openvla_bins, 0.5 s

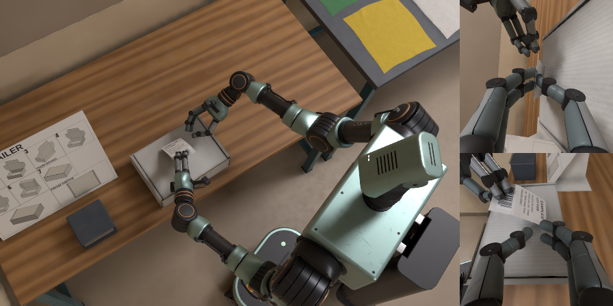R -123 -74 1676, -70 65 30, -59 -76 27, 10, tips 0 -14 146, 12 13 146, -12 13 146. L -150 12 1626, -7 -76 65, 16 64 75, 0, tips 0 5 145, 12 -7 146, -12 -8 146. Base. Camera 2476, 6 -37 -93

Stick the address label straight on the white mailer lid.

128 128 128 128 128 128 20 128 128 128 128 128 128 128 128 128 127 131 136 132 133 124 0 128 128 128 128 128 128 128 128 128 128 128 128
